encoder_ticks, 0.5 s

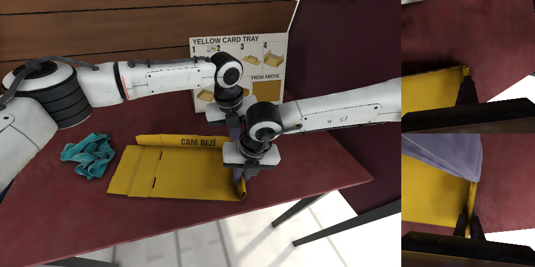R joints 98 33 -115 117 -93 69 -95, 372 -119 18, 0 0 -100, -4 -100 0, 11. L joints 88 1 -93 72 96 -72 67, 471 -118 79, -1 -27 -96, -5 -96 27, 0. Torso joints 331. Base. Head 0 49. Camera 145 1 497, 66 0 -75, 0 -100 0
3162,2426,744,3375,990,2829,969,11,3055,2059,986,2866,3136,1227,2813,0,331,0,0,2048,2047,2602

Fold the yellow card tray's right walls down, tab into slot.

3165,2427,745,3375,990,2831,968,6,3062,2051,987,2868,3132,1214,2823,0,330,0,0,2048,2047,2601
